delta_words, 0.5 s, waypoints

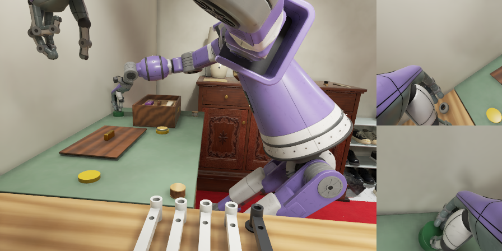R -351 274 1264, 0 100 0, -71 0 70, 20, tips 15 29 124, 21 63 125, 5 65 126, -10 40 65. L -234 0 491, 0 100 0, 99 0 -10, 45, tips 15 -9 125, 21 -71 127, 4 -67 126, -10 -40 66. Base. Camera 1072, 1 27 96, 100 -4 0

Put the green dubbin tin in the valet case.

R right 1 up 4 away 1 tipaway 0 open 15t500491500i503511500m502508500r500500501 L right 0 close 1t500501500m500500500r500500500 B500500500
